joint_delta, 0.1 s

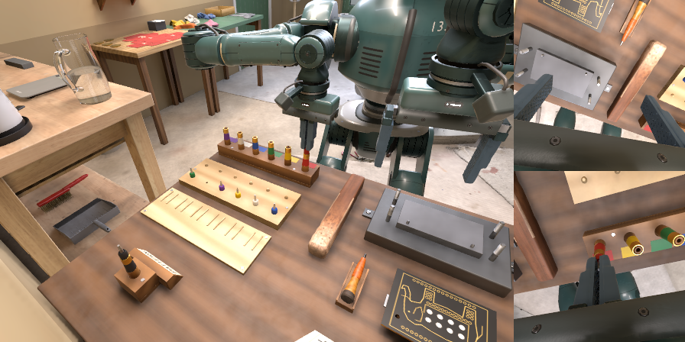R joints 92 51 -83 132 -84 95 94, 325 -164 106, 1 0 -100, -22 -98 0, 3. L joints 106 18 -89 82 -75 98 -114, 478 43 200, 0 0 -100, 0 -100 0, 110. Torso joints 308. Base. Camera 870 -54 455, -72 -32 -61, -37 93 -5

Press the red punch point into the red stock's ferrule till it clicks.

R486502489501482491497497 L500498500495500501498500 T499
